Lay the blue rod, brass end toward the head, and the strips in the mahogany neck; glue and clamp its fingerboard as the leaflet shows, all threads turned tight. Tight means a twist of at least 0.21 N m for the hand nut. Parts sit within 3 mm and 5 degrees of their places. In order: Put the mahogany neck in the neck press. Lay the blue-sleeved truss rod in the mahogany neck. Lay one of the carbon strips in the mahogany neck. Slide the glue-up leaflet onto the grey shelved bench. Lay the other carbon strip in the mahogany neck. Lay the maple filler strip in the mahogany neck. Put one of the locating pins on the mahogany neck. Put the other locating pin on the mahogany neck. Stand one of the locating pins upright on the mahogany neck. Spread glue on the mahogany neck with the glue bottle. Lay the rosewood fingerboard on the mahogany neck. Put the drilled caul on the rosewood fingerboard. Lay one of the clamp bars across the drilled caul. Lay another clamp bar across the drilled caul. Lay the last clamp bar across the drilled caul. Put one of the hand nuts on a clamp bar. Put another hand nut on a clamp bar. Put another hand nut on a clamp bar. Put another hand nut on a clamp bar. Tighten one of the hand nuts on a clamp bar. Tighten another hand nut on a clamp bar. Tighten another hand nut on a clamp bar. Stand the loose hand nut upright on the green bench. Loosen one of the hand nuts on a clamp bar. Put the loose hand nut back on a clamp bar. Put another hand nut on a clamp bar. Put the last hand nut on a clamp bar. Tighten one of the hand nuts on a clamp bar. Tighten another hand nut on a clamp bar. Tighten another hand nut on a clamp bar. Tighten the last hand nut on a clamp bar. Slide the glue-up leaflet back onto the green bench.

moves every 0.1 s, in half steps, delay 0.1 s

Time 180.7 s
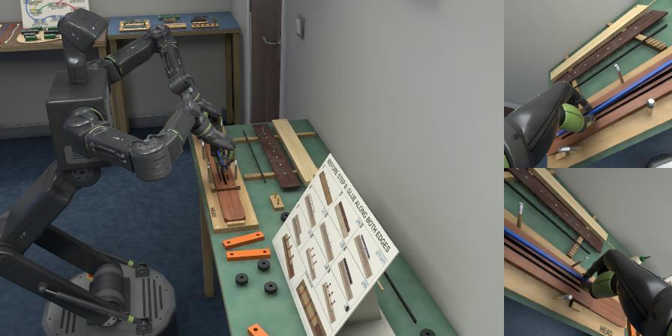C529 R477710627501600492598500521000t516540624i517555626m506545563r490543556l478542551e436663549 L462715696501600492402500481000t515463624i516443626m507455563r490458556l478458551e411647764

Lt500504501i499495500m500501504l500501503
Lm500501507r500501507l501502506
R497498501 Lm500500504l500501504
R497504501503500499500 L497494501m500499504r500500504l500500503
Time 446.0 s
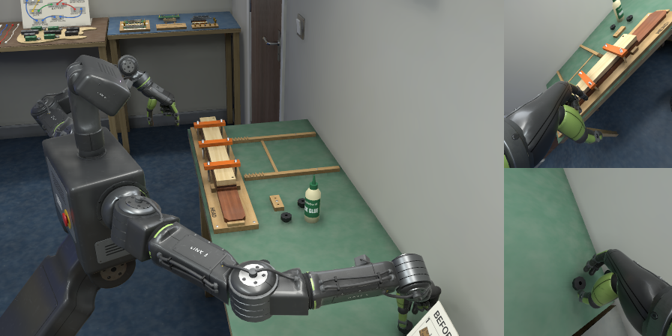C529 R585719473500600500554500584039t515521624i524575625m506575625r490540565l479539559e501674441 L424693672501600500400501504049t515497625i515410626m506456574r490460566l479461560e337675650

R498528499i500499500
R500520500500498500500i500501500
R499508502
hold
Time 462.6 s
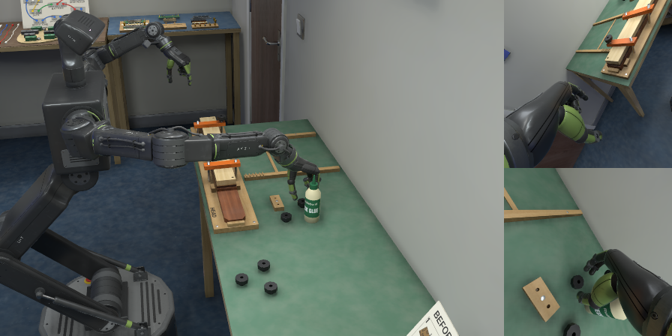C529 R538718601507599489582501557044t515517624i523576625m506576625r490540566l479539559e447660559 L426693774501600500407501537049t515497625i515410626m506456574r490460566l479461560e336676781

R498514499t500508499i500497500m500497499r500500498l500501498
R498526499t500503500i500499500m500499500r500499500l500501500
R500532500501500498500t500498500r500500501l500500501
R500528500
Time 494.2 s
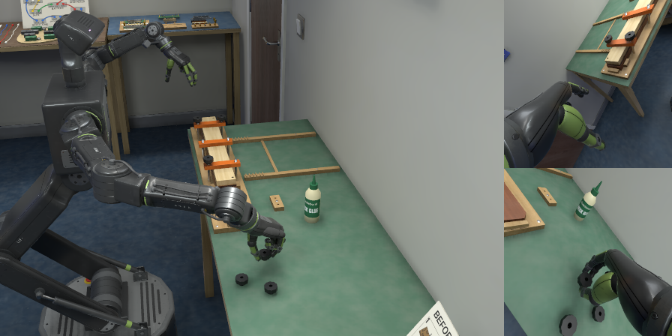C529 R508715526501600500582499557024t515529624i524568625m506567625r490540560l479540554e417665527 L426692774501600500407501537096t515510624i524397625m506395625r490460566l479461560e336676781

R494402536499484502500t502520493l500501498 L512476481500480500500t500488500i500512500m500513500
R489416562500472500500t502523492i498487497m500490497l500501498e509468508 L526478462500460500500t500487500i500513500m500512500
R483446586500462500500t503526491i498485496m500489496r500501499 L540486445500440500500t500487500i500513500m500512500
R480472603502454501500t503527490m500488495l500501499 L547496433500428500500t500489500i500512500m500512500
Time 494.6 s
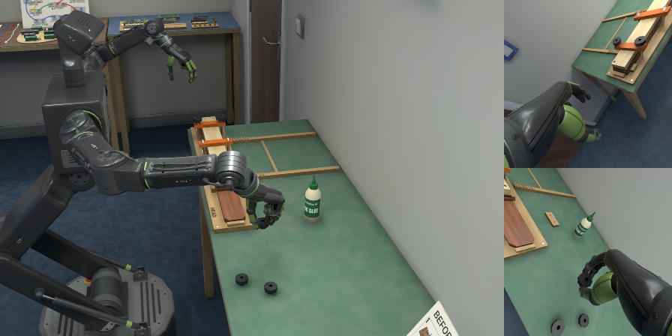C529 R506695534501600500575500566024t515529624i524568625m506567625r490541557l478541552e418659529 L429688769500600500402500522062t515491624i523415625m506413625r490460566l479461560e339673782

R480490610502450501500r500501499 L551498426499424497500t500497500i500505500m500510500
R480498610500450500500t502526490r499501499 L551498426499424497500t500498500i500504500m500505500
R479500612500448500500 L552498429498422499500t500502500i500501500m501500500e610412491
R477498618502444501500t502525491m499489496r500501499 L552498429498418499500t500494499i500504499m500502499r500500499l500500499e629396472
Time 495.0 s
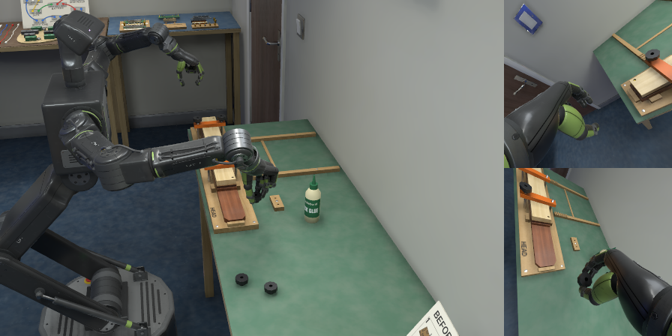C529 R502691556501600500547500588023t515529624i524568625m506566625r490542556l478542551e420658530 L439688755500600500405500468042t515482624i523425625m506426625r490460566l479461560e352662783

R478500621502442501500 L552498429498414499500t500498500i500501500m500501500r500500501l500499500
R477500623502440501500e546484539 L551498426498412499500t501491498i500504499m500505499r500500499l500499499
R476498624502438501500t503524492i498486496m500490496e553480548 L550500425498412499500t500498500i500500501m500500501r500500501l500500501e646420403
R473496625500436500500e558484558 L549500427500412500500t500502501i500499501e624414382
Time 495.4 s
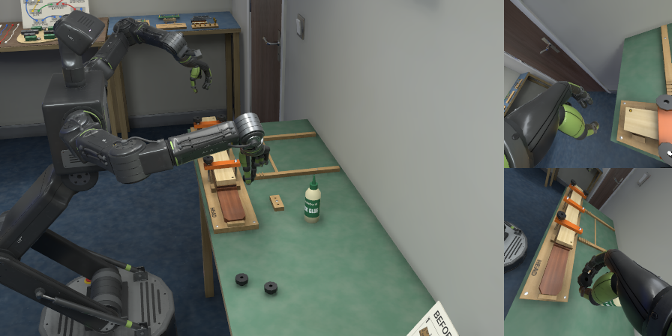C529 R497692582500600500506500600023t515529624i524568625m505566625r490543556l478542551e428656537 L451688739500600500442500418036t515478624i523428625m506427625r490460566l479460559e382641773

R472498627500434500500t502521493i498487496m501491497e562488570 L547498430501412498500t499504501e605420368
R473496625500432500500t502515495i498490497m501494498e565490581 L544494433501412498500i500499500e593448367
R474496623502432501500t502516495i498489497e564490593 L544500433501412498500e585474369
R475498622502434501500t502520494i498488497m500492497e561494602 L544510433498414499500e579504379
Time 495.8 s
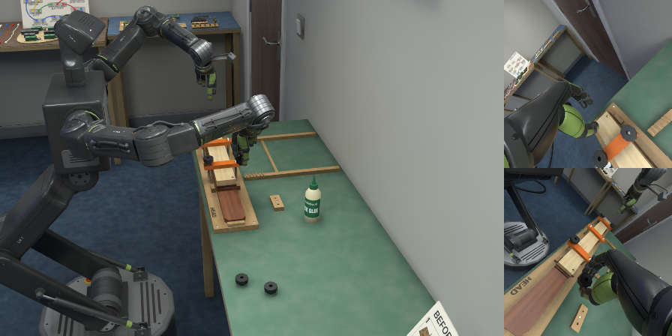C529 R491691609500600500457501590024t515529624i524568625m506567625r490543556l478542551e441653551 L462688724500600500505500400038t515479624i523427626m506427625r490460566l478461560e406626747

R478502609500442500500t503525491i498486496m500490496e550498600 L537522445499428497500
R481506587500454500500t503527490i498485495m500488495e537502585 L520546468498458499500
R485510557500470500500 L506554490498484499500
R491516525 L498542499
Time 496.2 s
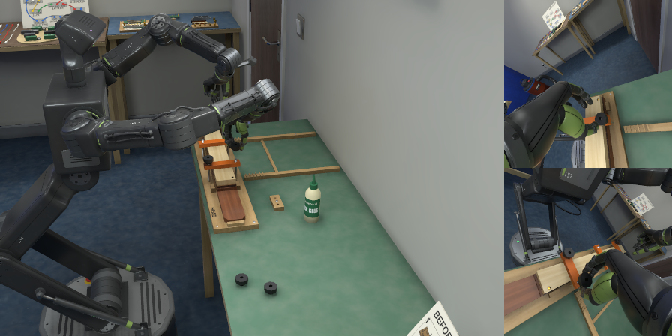C529 R487692632500600500423500564023t515529624i524568625m506566625r490543556l478542551e451652571 L470694712499600500553501415038t515480624i524427626m506427625r490460566l478461560e420629728

R495514504t502520494i498488497m500492498 L497522501
Rt502518494i498489497m500493497 L498508499500500500500
R498500499
Rt502517494m500493497
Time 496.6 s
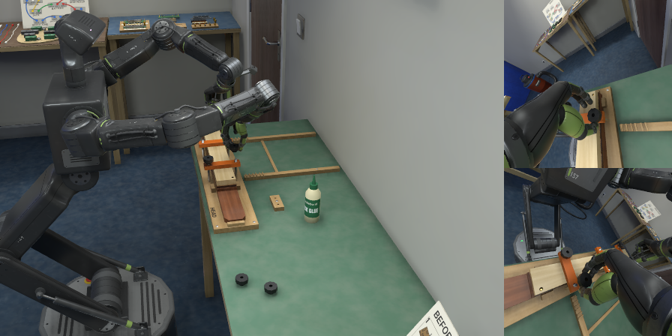C529 R486695635500600500420500560024t515529624i524568625m506567625r490543556l478542551e453653574 L470700712499600500555500416038t515480624i524427626m506427625r490460566l478461560e422633728

hold
Rt502518494
hold
hold
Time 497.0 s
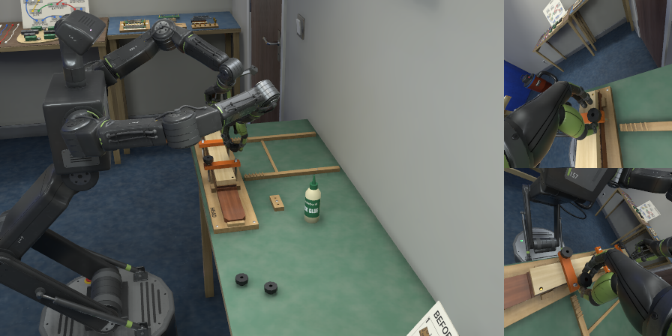C529 R486695635500600500420500560024t515529624i524568625m506567624r490543556l478542551e453653574 L470700712499600500555500416038t515480624i524427626m506427625r490460566l478461560e422633728

hold
hold
L495498504
hold
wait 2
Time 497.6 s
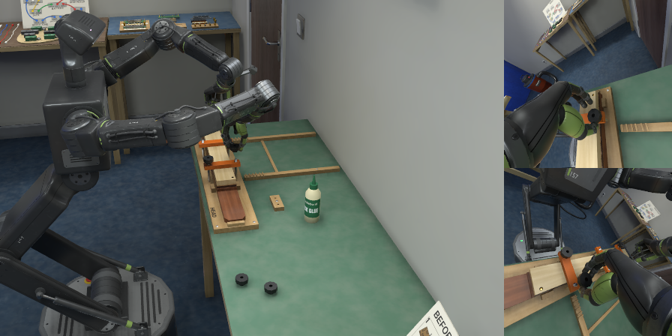C529 R486695635500600500420500560024t515529624i524568625m506567624r490543556l478542551e453653574 L470700713499600500555500416038t515480624i524427626m506427625r490460566l478461560e422633728

R499508497
R502518497499498502500
R501522498
R498520499
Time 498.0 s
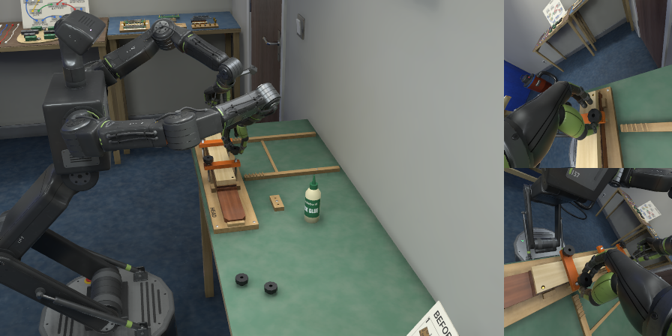C529 R486698634499600500419499559024t515529624i524568625m506567624r490543556l478542551e453654574 L470700712499600500555500416038t515480624i524427626m506427625r490460566l478461560e422633728

R497516501
R496508502
R497504505
R498502503
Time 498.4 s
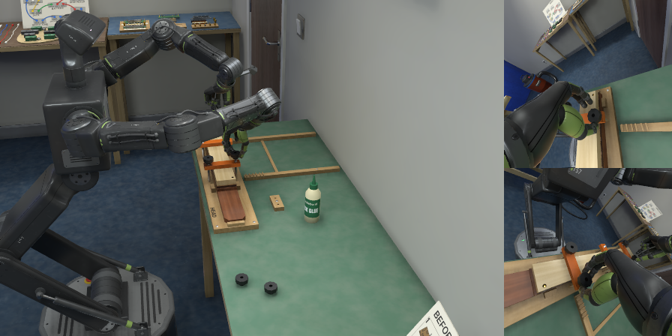C529 R486701634499600500419499559024t515529624i524568625m506567624r490543556l478542551e453656574 L470700712499600500555501416038t515480624i524427626m506427625r490460566l478461560e422633728

R498502503
R498502503
R496504502
R497504501
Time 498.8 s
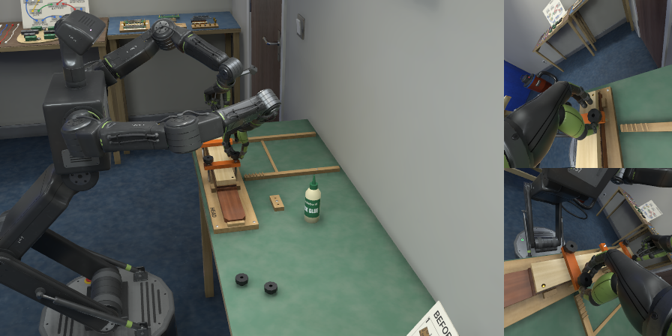C529 R486702635499600500419499559024t515529624i524568625m506567624r490543556l478542551e453657574 L470700712499600500555500416038t515480624i524427626m506427625r490460566l478461560e422633728

hold
hold
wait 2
Rt503519495m500493498
R496498500
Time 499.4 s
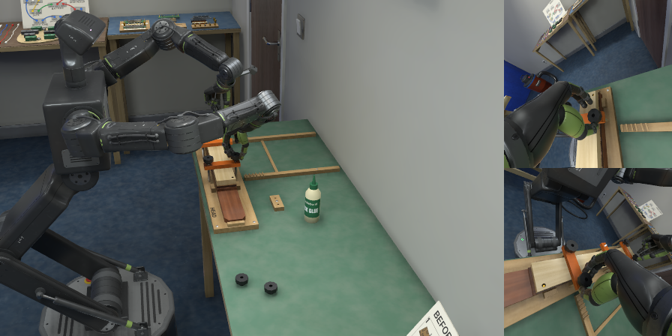C529 R486703635499600500419499559024t515529624i524568625m506566624r490543556l478542551e454657574 L470700712499600500555500416038t515480624i524427626m506427625r490460566l478461560e422633728

hold
hold
hold
R494500501t503516495i498490497m500495498 L498506499m500501500
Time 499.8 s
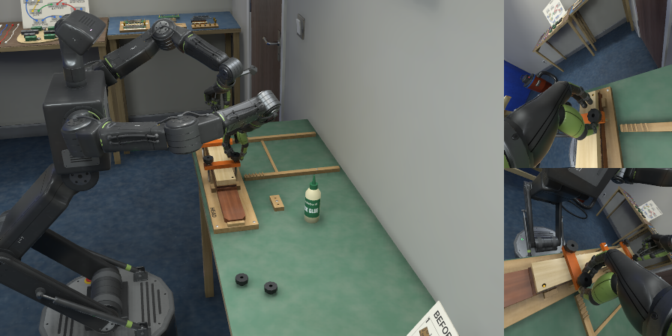C529 R486703635499600500419499559024t515528624i524568625m506566625r490543556l478542551e453657574 L470700712499600500555500416038t515480624i524427626m506427625r490460566l478461560e422633728

R496504500t502514496i498491498m500496499 L497514498
L497518498
Rt503516496 L497516501t500495500i500506500m500505500
R496500500t503516495m500495498 L497510501m500505500
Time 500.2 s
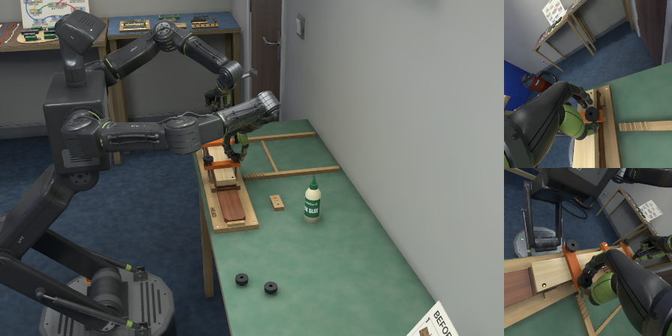C529 R486704635499600500419499559024t515528624i524568625m506567625r490543556l478542551e453658574 L470703712499600500555500416037t515479624i524427626m506428625r490460566l478461560e423634728

Lt500495500i500506500m500505500
Rt503515496m500496499 Lt501500500
Lt500496499i500502499m500502499r500500499l500500499
Rt503514496 Lt501490497i499504498m500503498r500500497l501500497
R496500500498508499500i498492498e498494496 L497498501498508499500t501488497i499505498m500504498
